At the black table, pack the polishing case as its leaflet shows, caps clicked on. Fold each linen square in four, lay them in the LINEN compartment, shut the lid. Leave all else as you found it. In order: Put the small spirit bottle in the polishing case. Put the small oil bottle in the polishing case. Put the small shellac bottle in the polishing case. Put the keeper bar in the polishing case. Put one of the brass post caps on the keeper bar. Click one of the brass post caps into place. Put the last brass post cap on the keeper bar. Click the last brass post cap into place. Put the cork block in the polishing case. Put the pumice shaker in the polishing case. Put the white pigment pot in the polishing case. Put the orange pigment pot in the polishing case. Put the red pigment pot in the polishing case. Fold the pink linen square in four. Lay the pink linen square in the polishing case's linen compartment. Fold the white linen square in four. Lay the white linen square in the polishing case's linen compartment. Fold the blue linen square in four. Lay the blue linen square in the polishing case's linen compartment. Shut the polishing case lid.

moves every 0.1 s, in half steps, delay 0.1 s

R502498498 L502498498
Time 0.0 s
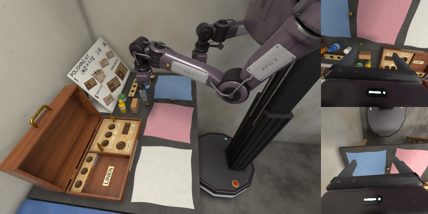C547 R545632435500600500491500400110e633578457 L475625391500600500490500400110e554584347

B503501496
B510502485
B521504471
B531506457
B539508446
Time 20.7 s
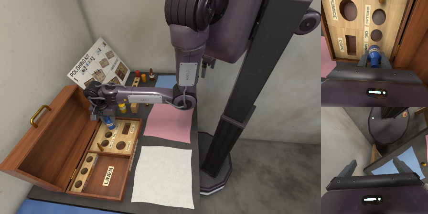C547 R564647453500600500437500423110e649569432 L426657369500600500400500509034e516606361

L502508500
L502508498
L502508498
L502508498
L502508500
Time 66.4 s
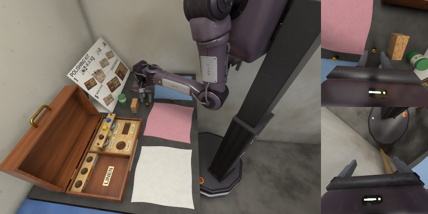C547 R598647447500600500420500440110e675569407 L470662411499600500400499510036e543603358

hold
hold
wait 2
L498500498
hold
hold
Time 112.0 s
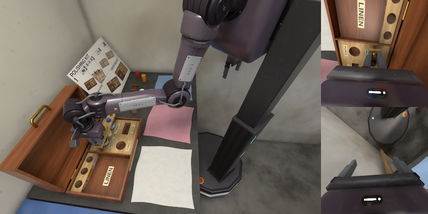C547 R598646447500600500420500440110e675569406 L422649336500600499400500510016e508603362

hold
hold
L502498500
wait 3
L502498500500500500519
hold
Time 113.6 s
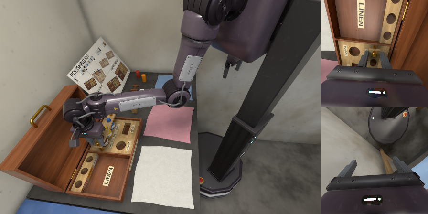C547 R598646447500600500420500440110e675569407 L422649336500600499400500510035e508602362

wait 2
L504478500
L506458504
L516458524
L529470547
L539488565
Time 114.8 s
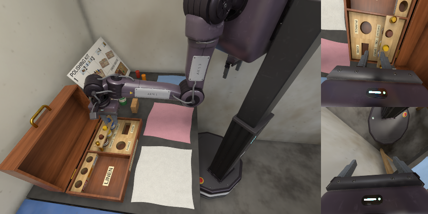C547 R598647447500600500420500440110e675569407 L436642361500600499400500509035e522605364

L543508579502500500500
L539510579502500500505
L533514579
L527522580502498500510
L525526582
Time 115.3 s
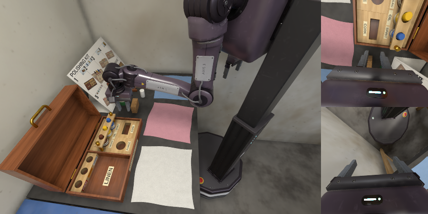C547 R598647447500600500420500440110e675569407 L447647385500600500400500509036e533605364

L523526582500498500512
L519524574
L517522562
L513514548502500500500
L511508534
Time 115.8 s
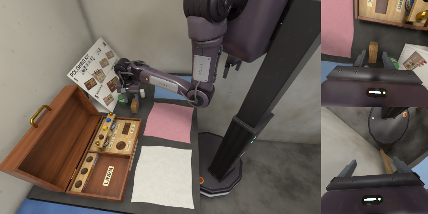C547 R598647447500600500420500440110e675569407 L452653404500600499400500508048e531605363

L506504516
L502502502502500500503
hold
L502498498
hold
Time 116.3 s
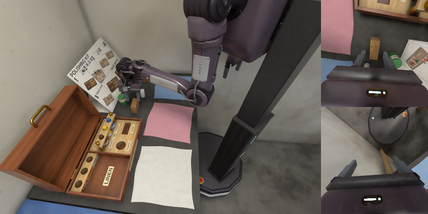C547 R598647447500600500420500440110e675569407 L452654406500600500400500508051e532605364

hold
hold
hold
L500500498
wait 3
L502506498500500500497
L502516498
L502526498
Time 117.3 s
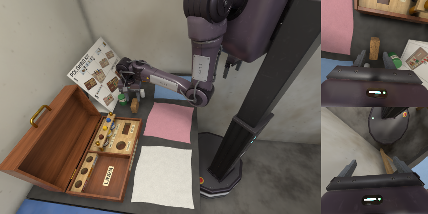C547 R598647447500600500420500440110e675569407 L452655406500600500400500508051e532605364

L502530498
L502534498
L500532498498500502500
L502524498
L502514498500500500497
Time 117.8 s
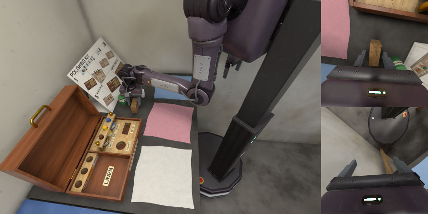C547 R598647447500600500420500440110e675569407 L452663406500600500400500508048e533605365

L502506500
hold
hold
hold
hold
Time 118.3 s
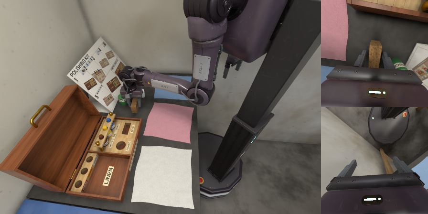C547 R598647447500600500420500440110e675569407 L452665406500600500400500508045e533605366

hold
L500498498500500500495
hold
L502498498500500500495
hold
L502500500500500500495
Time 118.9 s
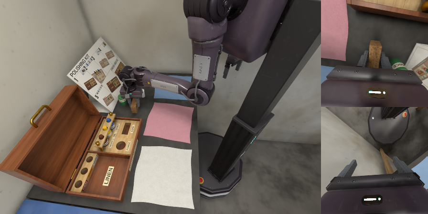C547 R598647447500600500420500440110e675569407 L452665406500600500400500508035e533605366

hold
L500498498500500500495
L500498498
L500498498500500500495
hold
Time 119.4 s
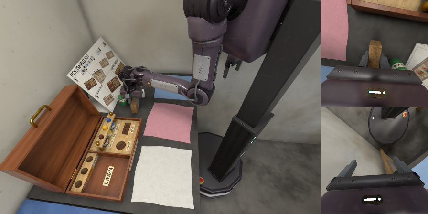C547 R598647447500600500420500440110e675569407 L452665406500600499400500508030e533605366

hold
L502500500
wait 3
L502482498
L502464498
L500444496
L500434494e488500482
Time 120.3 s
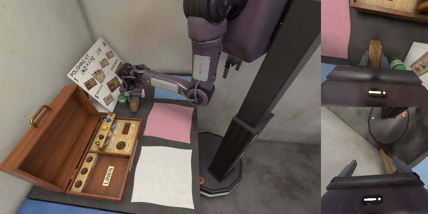C547 R598647447500600500420500440110e675569407 L452658406500600499400500508030e532605364

L500440482e492500482
L497454466500502500500e500498488
L493474446e512498494
L491490432502502500500e518498500
L489498426e518500504
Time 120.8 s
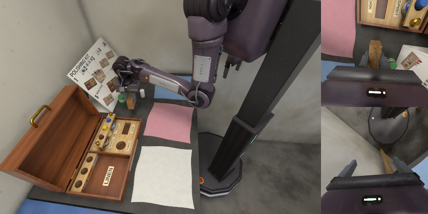C547 R598647447500600500420500440110e675569406 L451648395500600500400500509030e533605362

L489500424500504500500
L491500424
L491498426
L489500424498502502500
L491504424500504502500
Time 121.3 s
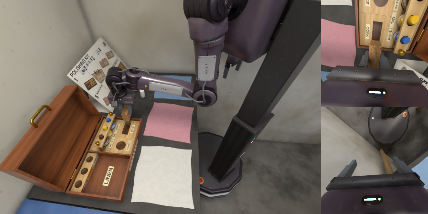C547 R598647447500600500420500440110e675569407 L447648374500600500401500512030e536605364

L493510442
L495518466
L498524486
L500524496498500500500
L502514500
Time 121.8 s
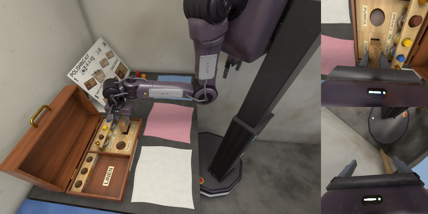C547 R598647447500600500420500440110e675569407 L446653365500600500401500513030e536605367

hold
hold
hold
L502504500
L502508500
L502510500
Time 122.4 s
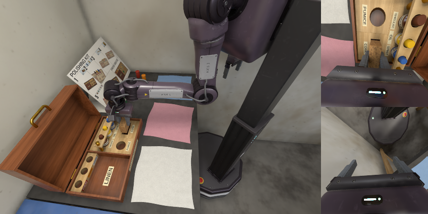C547 R598647447500600500420500440110e675569407 L446655365500600500401500513030e536605367

L502510500
L500510498
L500508498
L502508500
L502510500
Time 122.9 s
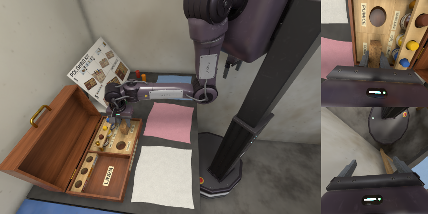C547 R598647447500600500420500440110e675569407 L446658365500600500401500513030e536605368

L502510500
L500510500
L500510500
L502510498
L502510498
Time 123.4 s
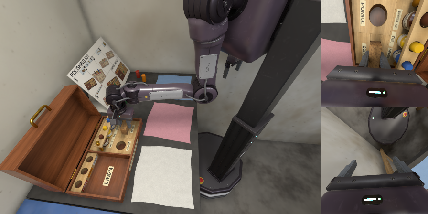C547 R598647447500600500420500440110e675569407 L446661365500600500401500513030e536605368

L502508500
L502508500
L502510500
hold
L502498500
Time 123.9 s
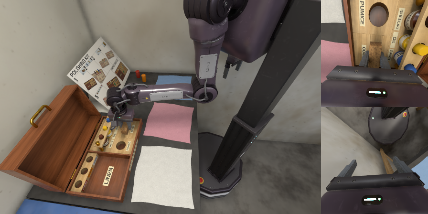C547 R598647447500600500420500440110e675569407 L446663365499600500401499513030e536605369

hold
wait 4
L500500498500500500516
hold
hold
hold
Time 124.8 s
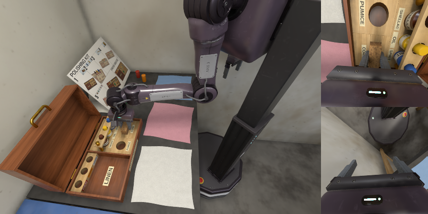C547 R598647447500600500420500440110e675569407 L446663365500600500401500513030e536605369

hold
hold
L502498500
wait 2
L502478500
L500458502
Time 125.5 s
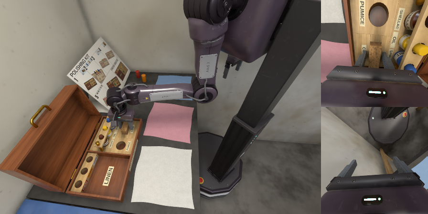C547 R598647447500600500420500440110e675569407 L446663365500600500401500513046e536605368

L498444512
L496440526500500500505
L493460554
L487484578502500500509
L486494590
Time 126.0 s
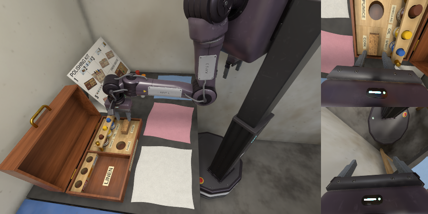C547 R598647447500600500420500440110e675569407 L445650374499600500401499513046e533605365

L486496594500500500513
L488496592
L486496590
L478502588502498500500
L471508583502496500503
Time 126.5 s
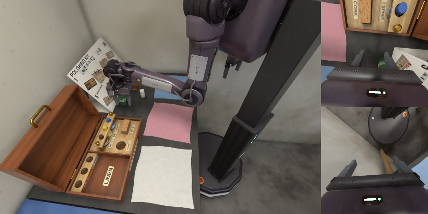C547 R598647447500600500420500440110e675569407 L441650397499600500401500513059e525605366

L469510575
L471510563500498500500
L479508546500498500500
L487506530502498500500
L494502514502498500500
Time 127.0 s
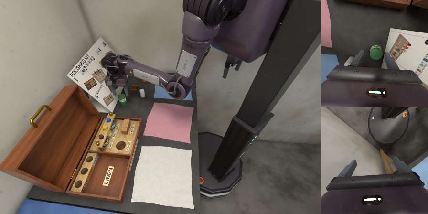C547 R598647448500600500420500440110e675569407 L433653417500600500401500510062e512604376

hold
hold
L500506498
L500516500
L502526500
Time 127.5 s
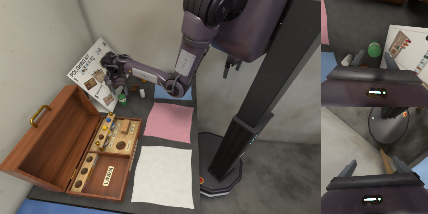C547 R598647447500600500420500440110e675569407 L432654418500600500400500509062e511603377

L502532498500500502497
L502534498
L502534498
L502526500
L502514500
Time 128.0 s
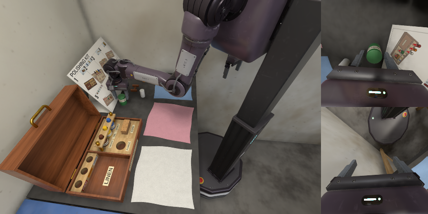C547 R598647447500600500420500440110e675569407 L432663418500600500400500509059e512603377

L500506500
hold
L502498498
hold
L502498498500500500460
L502498500500500500460
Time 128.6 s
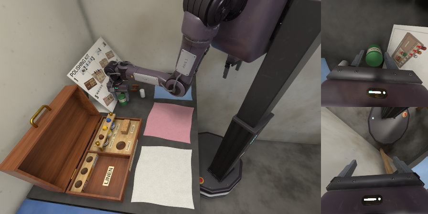C547 R598647447500600500420500440110e675569407 L432665418500600500400500509059e513603378

L502498500500500500460
L502498500500500500460
L500498498500500500460
L500498498500500500490
L502498498500500500490
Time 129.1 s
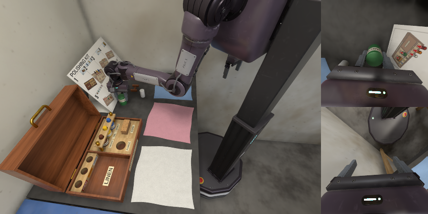C547 R598647447500600500420500440110e675569407 L432665418500600500400500509043e512603378

L502498500500500500490
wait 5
L502480498
L504460496
L506442490
L510432482
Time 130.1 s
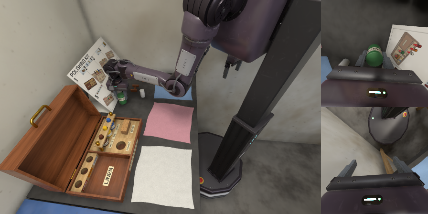C547 R598647447500600500420500440110e675569407 L432661418500600500400500509043e512604377

L517444460
L525464440
L531478427e537506461
L535482423
L535484421
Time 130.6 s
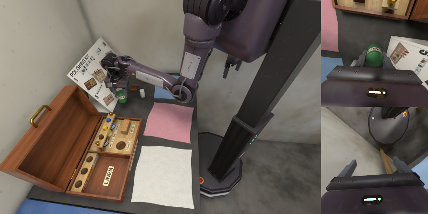C547 R598647447500600500420500440110e675569407 L438648404500600500400500510043e521605367

L533486419
L527488420
L519490418
L508496416
L502500414
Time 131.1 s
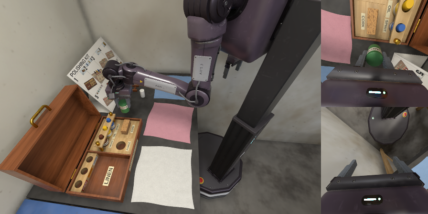C547 R598647447500600500420500440110e675569407 L445645381500600500400500510043e532605364

L498500414
L496500414
L496500414
L496500412
L496500412
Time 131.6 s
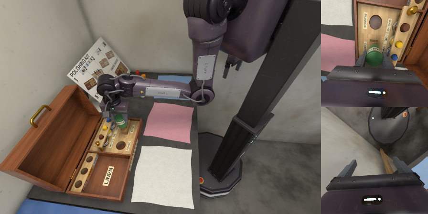C547 R598647447500600500420500440110e675569406 L444645360500600500400500510043e532605366

L497504418
L499516440
L499528464
L502530484
L502526496
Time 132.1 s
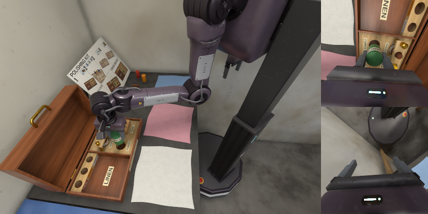C547 R598646447500600500420500440110e675569406 L443650341500600500400500509043e528605367

L502516502
hold
hold
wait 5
L504500502
L504504502
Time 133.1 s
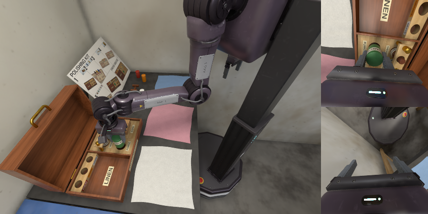C547 R598646447500600500420500440110e675569407 L443653341500600500400500509043e529605368

L502508500
L500508500
L500508500
L502508500
L502508500
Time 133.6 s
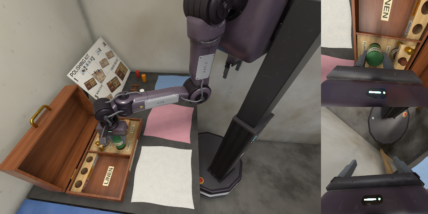C547 R598646447500600500420500440110e675569407 L443656342500600500400500509043e529605368

L502508500
L502508500
L502508500
L502510500
L502508500
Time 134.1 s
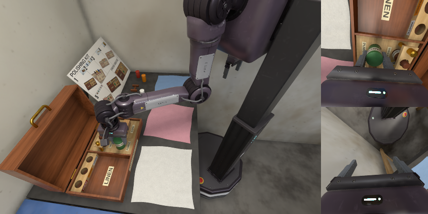C547 R598647447500600500420500440110e675569407 L443658342500600500400500509043e529605369

L502508500
L502508500
L502510500
L502510500
L502508500
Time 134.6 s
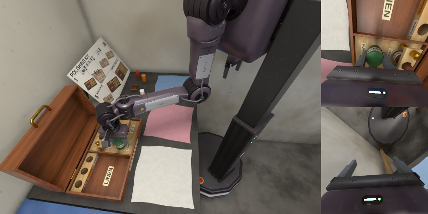C547 R598646447500600500420500440110e675569407 L443662342500600500400500509043e529605369

L502508500
L502506500
L502498500
hold
hold
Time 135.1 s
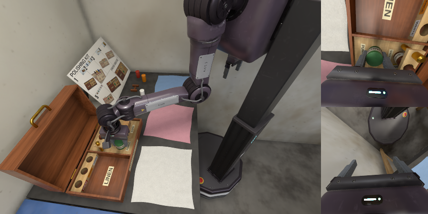C547 R598647447500600500420500440110e675569407 L443663342500600500400500509043e529605369

hold
hold
hold
L502498500500500500513
hold
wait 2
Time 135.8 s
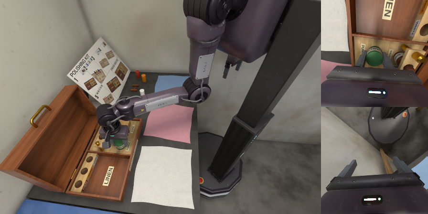C547 R598646447500600500420500440110e675569407 L443663342500600500400500509056e529605369

hold
hold
L500478498
L500454500
L502436508
L506432522502500500500
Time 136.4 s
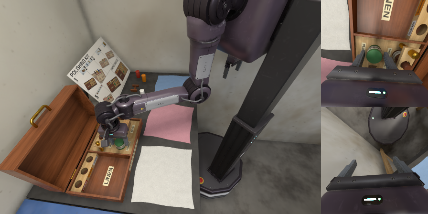C547 R598646447500600500420500440110e675569407 L443658342500600500400500509056e529605369

L511454554504500500500
L515484582506500500500
L520498598506500500500
L520500602506500500500
L520502602508500500500
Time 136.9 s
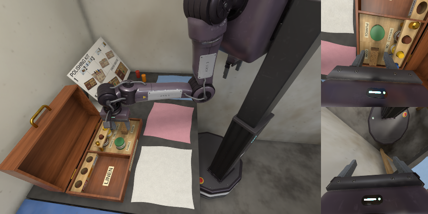C547 R598647447500600500420500440110e675569407 L446648361500600504400499509056e536605371

L520504598508500498500
L520502598508500498500
L520502600508500500497e510498494
L520504600506500500497
L522508598506500500500
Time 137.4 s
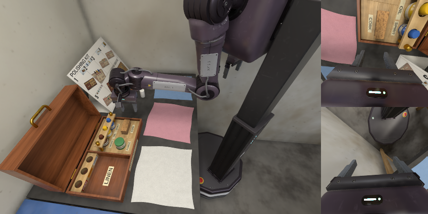C547 R598647447500600500420500440110e675569407 L451649386500600510400499509056e540604371

L522510598508500500500
L524510600508500500496e494502510
L522510600508500500500e490502510
L522510596508500500500e490500520
L520508586508500498500e490500524
